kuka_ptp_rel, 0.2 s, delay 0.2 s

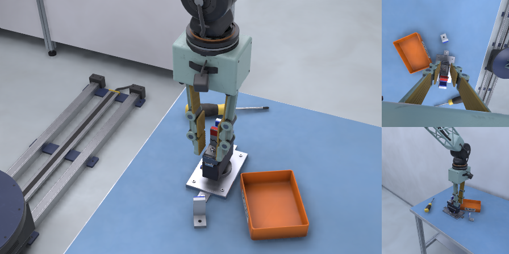R joints 3 51 78 0 51 -93, 954 -49 116, 0 0 -100, -100 0 0, 34. Torso joints 166. Camera 1259 -827 881, -31 69 -65, 92 40 -1

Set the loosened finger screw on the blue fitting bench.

PTP_REL {A1 0.00, A2 0.06, A3 0.01, A4 0.00, A5 -0.06, A6 0.00}
GRIP(0.0)
